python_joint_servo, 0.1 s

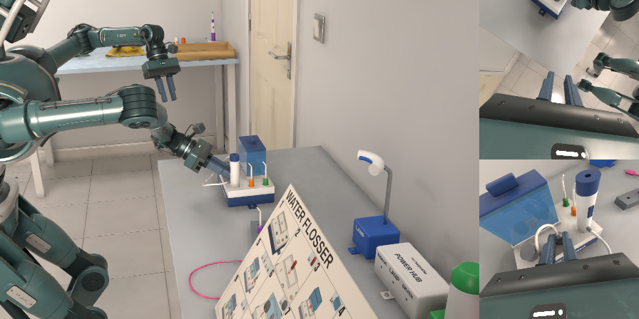R joints 97 8 -125 92 -142 81 124, 590 -79 67, 81 -31 -50, -36 -93 -1, 14. L joints 108 64 -96 107 -68 73 -27, 459 222 209, 16 -42 -89, -93 -36 0, 21. Torso joints 334. Base. Camera 349 -1408 696, 19 90 -40, 98 -21 -1
right.servo_j([1.687, 0.144, -2.175, 1.597, -2.483, 1.420, 2.170])
right.gripper.move(0.014)
left.servo_j([1.879, 1.115, -1.683, 1.864, -1.181, 1.269, -0.473])
left.gripper.move(0.021)
torso.move(0.334)
base.move(0.000, 0.000, 0.000)

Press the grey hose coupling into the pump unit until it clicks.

right.servo_j([1.649, 0.140, -2.188, 1.558, -2.482, 1.374, 2.161])
right.gripper.move(0.000)
left.servo_j([1.876, 1.104, -1.684, 1.847, -1.177, 1.272, -0.479])
torso.move(0.333)
